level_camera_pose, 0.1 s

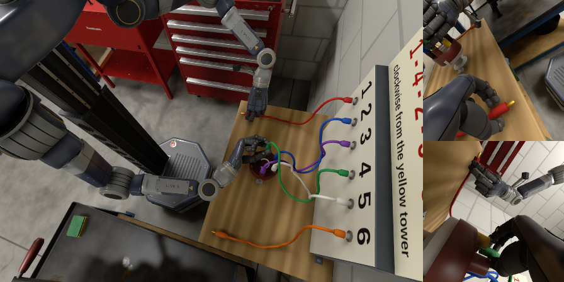R 104 647 270, 99 4 12, -11 -11 99, 10, tips 10 34 125, 25 58 126, 5 60 127, -10 43 56, -22 41 51. L 73 771 488, -8 100 1, 22 0 98, 27, tips 15 -26 124, 24 -68 125, 6 -68 126, -10 -40 66, -21 -39 59. Base. Camera 1586, -11 90 43, 99 13 0
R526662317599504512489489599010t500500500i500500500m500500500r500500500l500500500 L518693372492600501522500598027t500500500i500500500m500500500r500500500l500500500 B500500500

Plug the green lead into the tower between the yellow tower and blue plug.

R526662317599505512489489599000t508531487i496486494m501487494r500499500 L518693372491600502522500598028t500501501m501497501
